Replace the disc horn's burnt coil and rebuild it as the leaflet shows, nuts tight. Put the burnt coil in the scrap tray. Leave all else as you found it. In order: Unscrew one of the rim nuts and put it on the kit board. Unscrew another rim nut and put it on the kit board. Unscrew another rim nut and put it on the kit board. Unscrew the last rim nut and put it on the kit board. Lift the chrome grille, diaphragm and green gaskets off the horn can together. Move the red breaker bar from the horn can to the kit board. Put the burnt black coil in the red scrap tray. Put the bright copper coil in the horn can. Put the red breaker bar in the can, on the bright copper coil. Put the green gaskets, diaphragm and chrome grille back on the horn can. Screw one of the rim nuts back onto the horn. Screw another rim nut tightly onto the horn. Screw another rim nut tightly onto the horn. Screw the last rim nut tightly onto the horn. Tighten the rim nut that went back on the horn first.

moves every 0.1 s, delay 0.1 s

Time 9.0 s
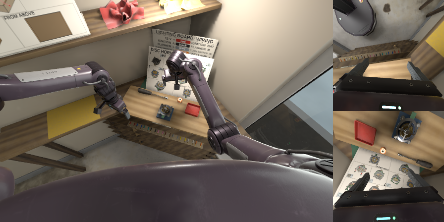C560 R510639382505592538401510489110e554608288 L435661341500600500415500553110e396553290

R470485504514492504500e521485517
R472490500512490504500e523481519
R477496497509489505500e526477521
R486504495505489505500e528474521
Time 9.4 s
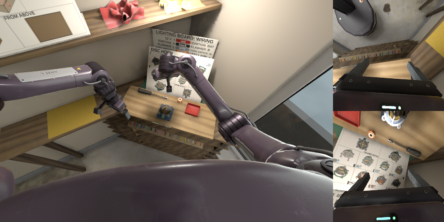C560 R497634384495582557403509479110e564601296 L435661341500600500415500553110e396553290

R497511492500490504500e528471520
R509518488495492503500e528469517 L501499499
R522524484491495502500e528468514
R535529480488498500500e528468510
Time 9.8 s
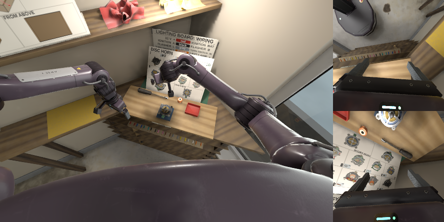C560 R497641380484583554406503466110e577588303 L435661341500600500415500553110e396553290

R545531477485502499500e527469507
R553529474483505498500e525470505
R558526473483508497500e523473502
R559522472483510497500e520475500
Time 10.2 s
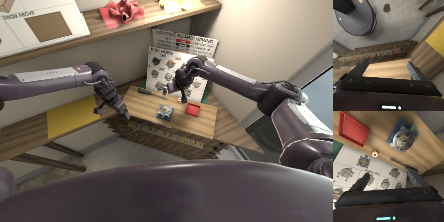C560 R517654370487593535404498471110e590575304 L435661341500600500415500553110e395553290

R557517471483512497500e517478498
R554512472485513497500e514481498
R548509474487512497500e511485498
R540506476488511497500e508488498
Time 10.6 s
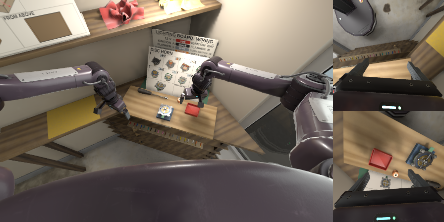C560 R542661358496599513401497490110e598567302 L435661341500600500415500553110e395553290

R531503480490509498500e505490499
R522502485493507498500e503492500
R513501490496505498500
R505499495
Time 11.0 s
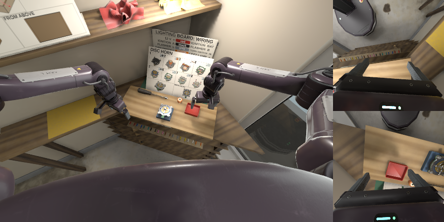C560 R554663350500600501400500503110e601563301 L435661341500600500415500553110e395553290

R501499498
hold
hold
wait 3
R499498498
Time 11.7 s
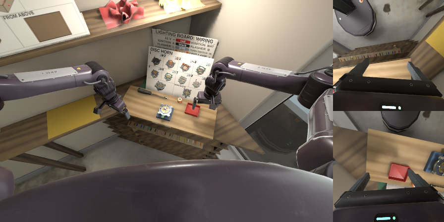C560 R555663350500600500400500504110e601563301 L435660341500600500415500553110e395553290

hold
R500498498
hold
hold
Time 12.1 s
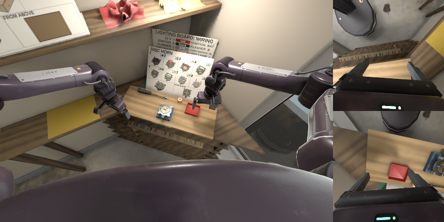C560 R554663349500600500400500503110e601563300 L435660341500600500415500553110e395553290

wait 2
Re498502502 Le502502502
hold
Re499506501 L500498498e500505500
Re500507501 Le500507500
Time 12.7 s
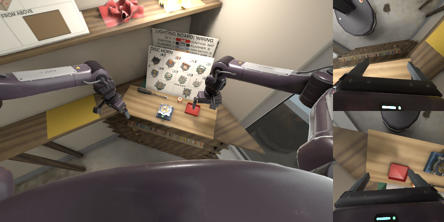C560 R555661349500600500400500503110e602563300 L435659341500600500415500553110e395553290

R500499498e500509501 Le500508500
Re500509501 Le500508500
Re500510501 L500499499e500509500
Re500511501 Le500510500
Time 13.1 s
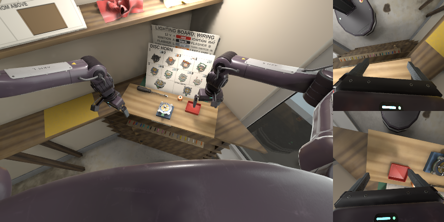C560 R555655349500600500400500503110e603561300 L435653341500600500415500553110e393550289

Re500511501 Le500510500
Re500511501 Le500511500
Re500511501 Le500511499
Re500512501 Le500511499
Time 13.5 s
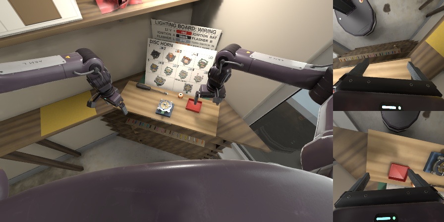C560 R555648349500600500400500504110e604558299 L435645341500600500415500553110e392547288

Re500514501 Le500513499
R500498499e500515501 Le500513499
Re499514501 Le500513499
Re499510502 Le501513500
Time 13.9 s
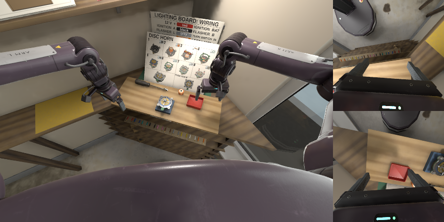C560 R555637350500600500400500504110e605554299 L435635341500600500415500553110e391542286

Re498505502 Le501513500
Re498502502 Le501512500
R500500499e497501502 Le502511500
Re497503501 Le502512500
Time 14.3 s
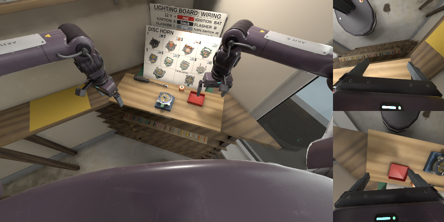C560 R555629350500600500400500504110e605547299 L435627341500600500415500553110e390539285

Re497505501 Le502513500
Re497505501 Le502512500
Re497503501 Le502510501
Re497502501 L500500499e503508501
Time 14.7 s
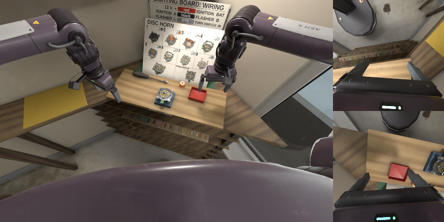C560 R555621350500600500400500504110e605540298 L435619341500600500415500553110e390535284

Re497501501 Le503507501
hold
R500500499e497501502 Le502504502
hold
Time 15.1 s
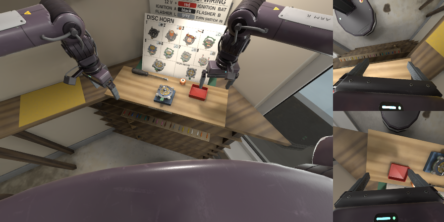C560 R555616350500600500400500503110e605536298 L435614341500600500415500553110e390533284

hold
hold
hold
R492501498500497501460e494496504 L498500505500507500500e506495504
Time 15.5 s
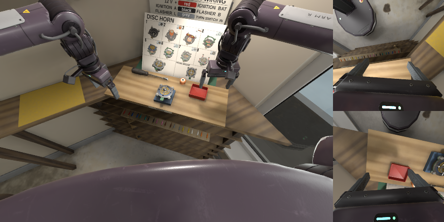C560 R555616350500600500400500503110e605535298 L435613341500600500415500553110e390533284

R483502498500493501460e488490507 L496500514500515500500e512488507
R471503498500488500460e478483512 L493500524500525500500e521479512
R461505498501484500500e469479516 L489500533500534500500e529477516
R456506497501481500500e466485518 L487499539500539500500e532485519
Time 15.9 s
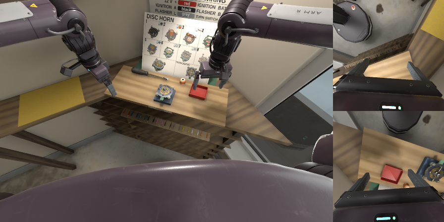C560 R545617350500600500401500490107e600531300 L433613350500600500434500575110e395527286

R454506496500480500460e465495519 L487500540501541500500e532498522
R453506497500480500460e463500519 L489503535501540500500e530506522
R453506497500480500460e462501517 L491507528501537500500e528507519
R455506496500481501460e462502515 L494513519501534500500e521513516
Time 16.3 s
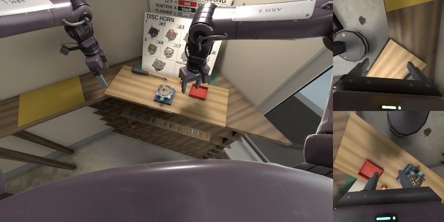C560 R522620348500600500410500457042e581526309 L427615367500600500495500600110e411524296

R458505496500483501472 L497518510501530500500e513518513
R465504497501485500500 L499517503501522500500e506516508
R472504497501487500500 L500513499501514500500e503514506
R481504498500491501500 L500506498500506500500e503510504
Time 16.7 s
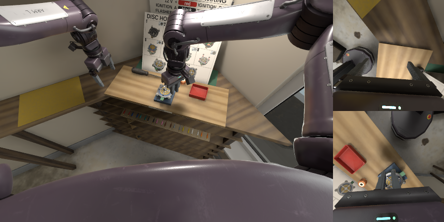C560 R507622347500600500422500437014e568527313 L426622371501600500529500596110e413530299

R489504499500495501500 L501501498500502501500
R496506499
R500507499500499500500 L502499498
R501505499
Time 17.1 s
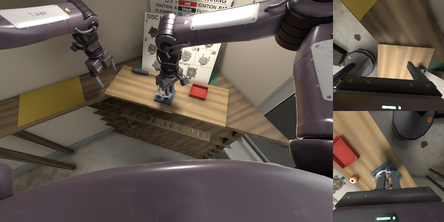C560 R503625348500600500426500433014e565528314 L426622371500600500531500595110e413530299

hold
hold
hold
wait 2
R502500499 L500499498
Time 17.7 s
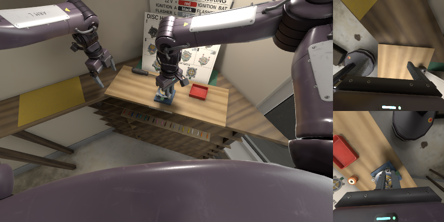C560 R503626348500600500426500433014e565529314 L426622371500600500531500595110e413530299

L500500497
hold
R501499498
hold
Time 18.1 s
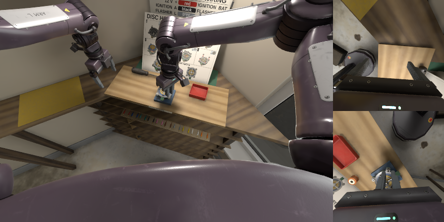C560 R503626348500600500426500433014e565529314 L426623370500600500531500595110e413530299

hold
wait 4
R501503500
R501508500500501500500
R501511500
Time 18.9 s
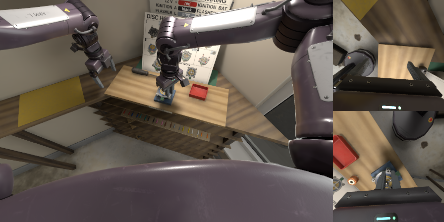C560 R503627348500600500425500433014e565530315 L426623370500600500531500595110e413530299

R501510500
R501509499
R501507499
hold
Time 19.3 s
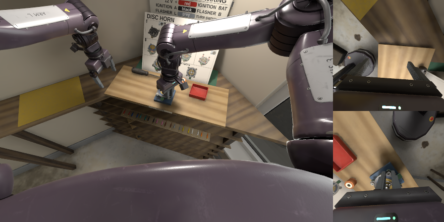C560 R504632348500600500425500434014e564532315 L426623370500600500531500595110e413530299

hold
R501499498501500500485
hold
hold
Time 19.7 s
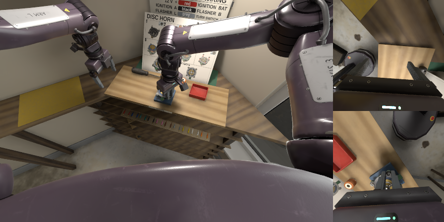C560 R504632348500600500425500434014e564532315 L426623370500600500531500595110e413530299

hold
hold
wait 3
R500499499500478500500
R500499499500456500500e491489498
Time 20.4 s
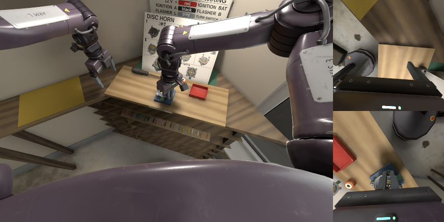C560 R504632348500600500428500431009e564531315 L426623370500600500531500595110e413530299

R500499499500449500500
R500499499500449500500e490487497
R501500499500448500500
R501499499501448500500e493495499
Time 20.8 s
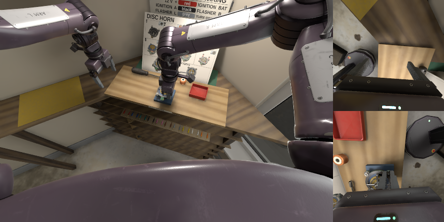C560 R504632348500600500487500401009e561526314 L426622370500600500531500595110e413530299

R501499499501449500500
R501499499500449500500e497500500 L501499499
R501499499500448500500e499503501
R501499499500448500500e499503501
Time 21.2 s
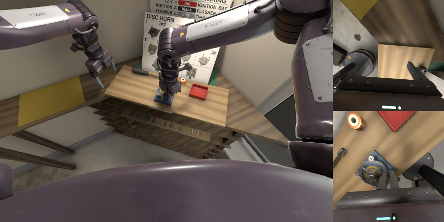C560 R504632348500600500569500427009e560524313 L426622371500600500531500595110e413530299

R501499499500448500500e498502501
R500500499500448500500e498502501
R500500499500448500500e497500500
R501499499500448501500e498503501
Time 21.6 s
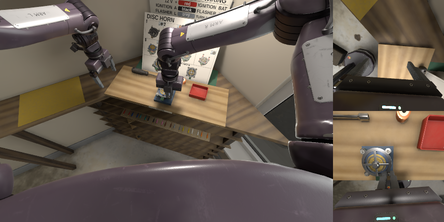C560 R504632348500600500600500498009e559524313 L426623371500600500531500595110e413530299

R501499499501449500500e500503501
R500499499501449500500e498502501
R500499499500448500500e498502501
R500499499500448500500
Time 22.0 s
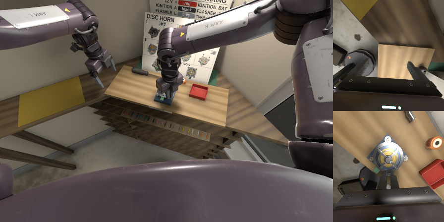C560 R504632348500600500572500569009e560524313 L426623371500600500531500595110e413530299

R501499499500448500500e498500500
R501499499500448500500e500504501
R501499499500448500500e499503501
R501499499500449500500e498502501
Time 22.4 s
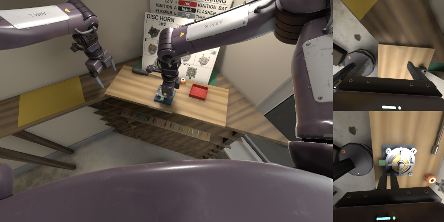C560 R504632348500600500502500600009e560524313 L426622371500600500531500595110e413530299

R501499499500448500500e498503501
R501499499500448500500
R501499499500448500500
R500499499500452500510
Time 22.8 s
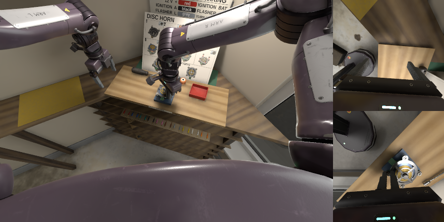C560 R504632348500600500438500578009e559523313 L426622371500600500531500595110e413530299

R500499499500469500506
R501499499501488500500
hold
R500500500500500501500
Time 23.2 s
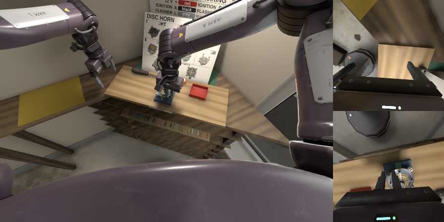C560 R504632348500600500409500540016e557519312 L426622371500600500531500595110e413530299

R500500499
R500500499500500500500
hold
hold
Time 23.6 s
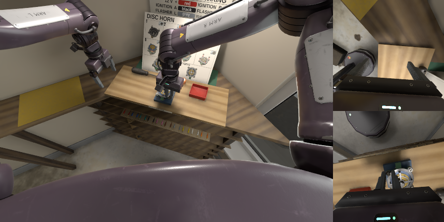C560 R504632348500600500408500540015e557519312 L426622371500600500531500595110e413530299

R501499499500523500500
R501499499500545500500
R501500500500552500500
R502500500500553500500
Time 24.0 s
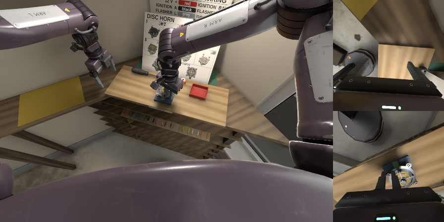C560 R504631348500600500434500575015e560524313 L426622371500600500531500595110e413530299

R502500500500553500500
R501500499500553500500
R501499499501553500500
R502500500501553500500
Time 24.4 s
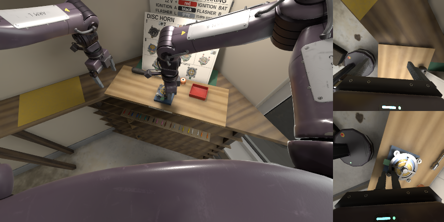C560 R503632348500600500498500600014e562529315 L426622371500600500531500595110e413530299

R502500500500553500500
R501500499500552500500
R501499498500552500500
R501499498500553500500e499505501
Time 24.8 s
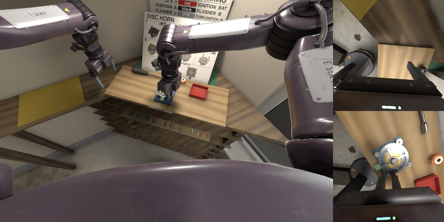C560 R504632348500600500570500571015e565535315 L426622370500600500531500595110e413530299

R500499499500553500500
R500499499500553500500e496501501
R501500499500553500500e499499500
R500499499500552500500e497498500
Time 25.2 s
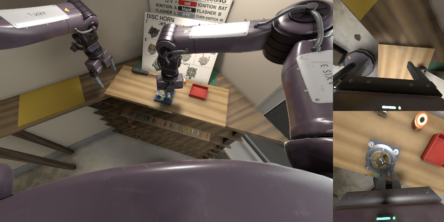C560 R504632348500600500599500488015e566537316 L426623371500600500531500595110e413531299

R501500498500552500500
R501499499500553500500e499499500
R503500501500554500500e498498500
R501499500500553500500e497498500
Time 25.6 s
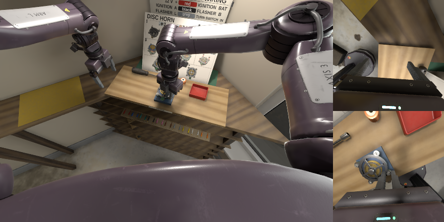C560 R504632348500600500561500421015e566536316 L426622371500600500531500595110e413530299

R501500498500552500500e497503501
R500499498500552500500e498500500
R502499500500553500500e499501500
R501499500500553500500e497503501
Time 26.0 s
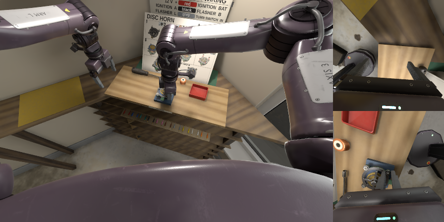C560 R504632348500600500486500401015e566536316 L426622371500600500531500595110e413530299

R501499499500553500500e498503501
R501500498500549500485e498499500
R501500498500532500500
R500499499500513500500
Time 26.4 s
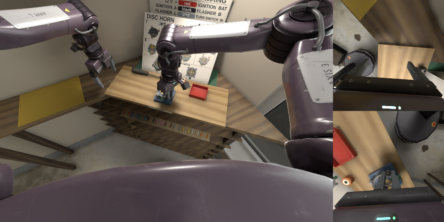C560 R504632348500600500423500437015e566536316 L426622370500600500531500595110e413530299

hold
hold
hold
hold
R501499499500478500500
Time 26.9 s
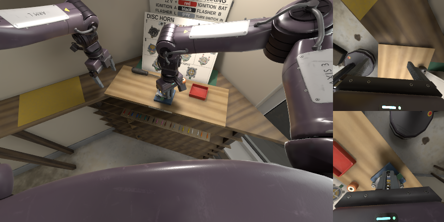C560 R504632348500600500419500441009e565537316 L426622371500600500531500595110e413530299

R501499499500455500500e494489499
R500499499501448500500
R500499499501448500500
R500499499500447500500e492486497
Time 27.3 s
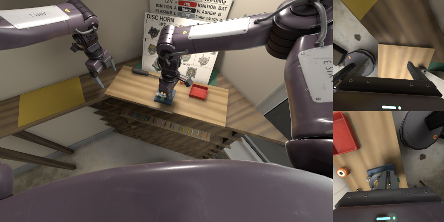C560 R504632348500600500460500408009e564533315 L426623371500600500531500595110e413531299

R501499499500447500500
R501499499501447500500
R500499499501448500500e490487497
R500499499500448500500e491491498
